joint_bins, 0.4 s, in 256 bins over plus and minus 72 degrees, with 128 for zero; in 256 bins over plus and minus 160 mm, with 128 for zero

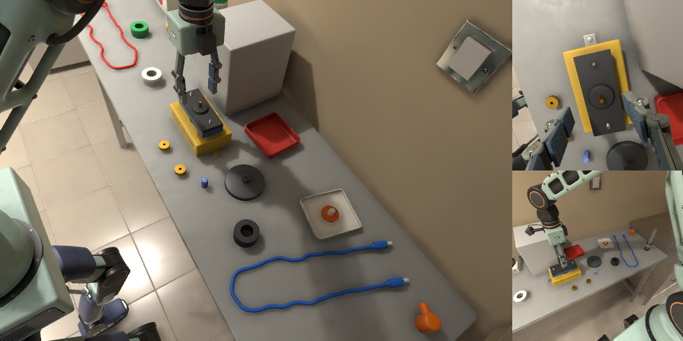R joints 13 37 51 98 -32 61 -42, 490 197 149, 0 -1 -100, 100 0 0, 66. Torso joints 375. Base. Camera 219 -313 675, 41 40 -82, 82 -56 14

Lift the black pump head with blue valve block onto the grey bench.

126 130 126 126 127 128 131 141 128 128 128 128
